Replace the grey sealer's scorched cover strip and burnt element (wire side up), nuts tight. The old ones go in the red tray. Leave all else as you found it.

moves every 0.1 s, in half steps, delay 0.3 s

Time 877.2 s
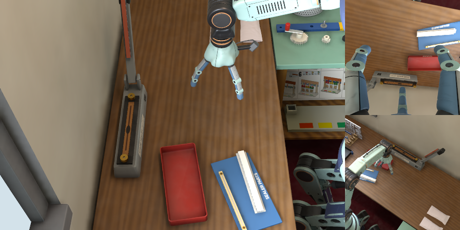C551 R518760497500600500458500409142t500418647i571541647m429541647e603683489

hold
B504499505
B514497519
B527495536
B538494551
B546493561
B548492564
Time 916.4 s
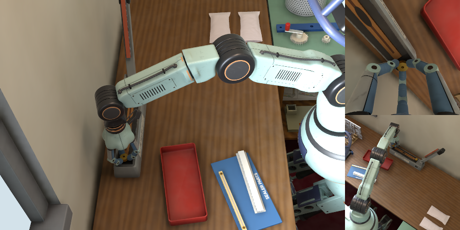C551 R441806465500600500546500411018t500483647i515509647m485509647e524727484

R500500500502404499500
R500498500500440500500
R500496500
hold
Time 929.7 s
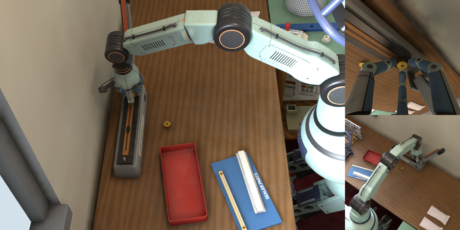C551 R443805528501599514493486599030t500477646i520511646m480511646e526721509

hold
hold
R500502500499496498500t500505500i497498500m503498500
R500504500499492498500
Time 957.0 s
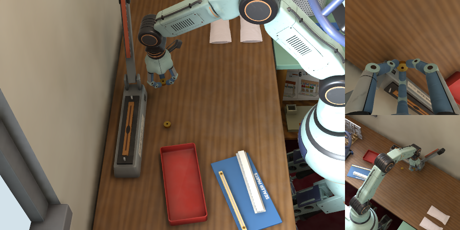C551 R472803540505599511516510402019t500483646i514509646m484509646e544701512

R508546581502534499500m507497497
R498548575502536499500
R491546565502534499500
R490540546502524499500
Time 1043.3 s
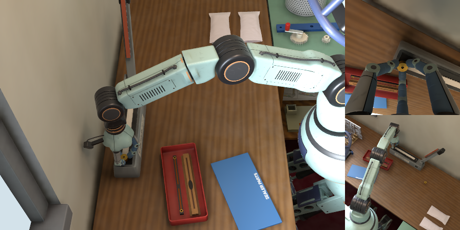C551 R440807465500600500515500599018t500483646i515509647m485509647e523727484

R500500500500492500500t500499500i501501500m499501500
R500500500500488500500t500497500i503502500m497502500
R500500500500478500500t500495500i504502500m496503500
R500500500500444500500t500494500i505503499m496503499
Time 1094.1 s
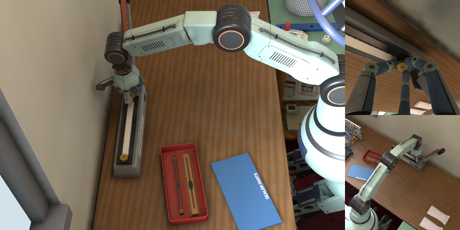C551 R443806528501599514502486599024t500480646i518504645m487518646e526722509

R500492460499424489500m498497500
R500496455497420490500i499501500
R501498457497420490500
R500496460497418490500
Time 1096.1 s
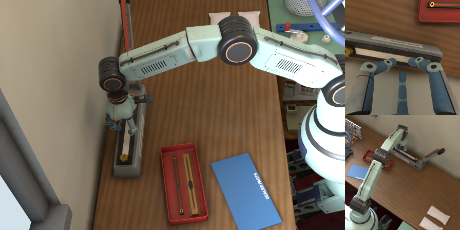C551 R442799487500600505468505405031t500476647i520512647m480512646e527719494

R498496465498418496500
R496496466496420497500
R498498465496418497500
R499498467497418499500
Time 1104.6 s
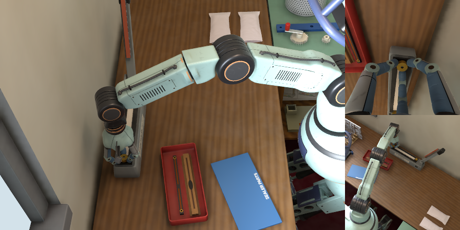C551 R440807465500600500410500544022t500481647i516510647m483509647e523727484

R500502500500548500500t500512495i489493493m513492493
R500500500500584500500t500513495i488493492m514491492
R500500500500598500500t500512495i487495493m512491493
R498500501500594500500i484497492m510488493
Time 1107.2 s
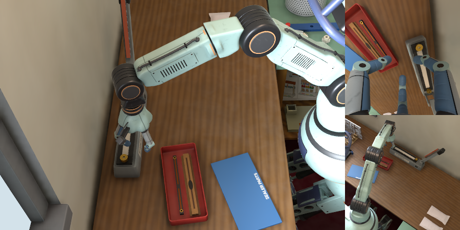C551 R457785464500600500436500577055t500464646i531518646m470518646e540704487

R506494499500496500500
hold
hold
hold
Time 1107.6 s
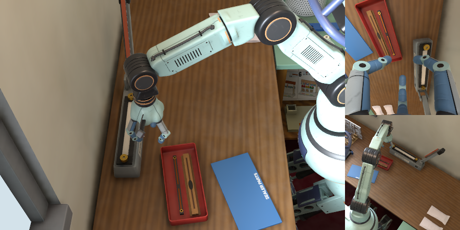C551 R465777463500600500422500563055t500464646i531518646m470518646e547697488

hold
hold
hold
hold
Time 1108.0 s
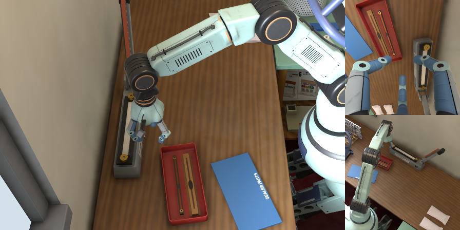C551 R465777464500600500422500563055t500464646i531518646m470518646e547697488

hold
hold
hold
hold
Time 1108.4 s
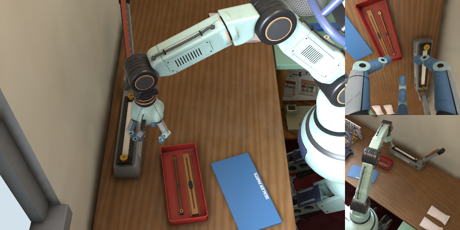C551 R465777464500600500422500563055t500464646i531518646m470518646e547697488

hold
hold
hold
hold
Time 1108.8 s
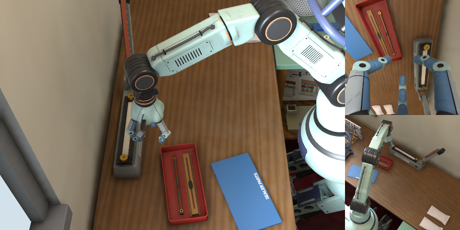C551 R465777464500600500422500563055t500464646i531518646m470518646e547697488

done
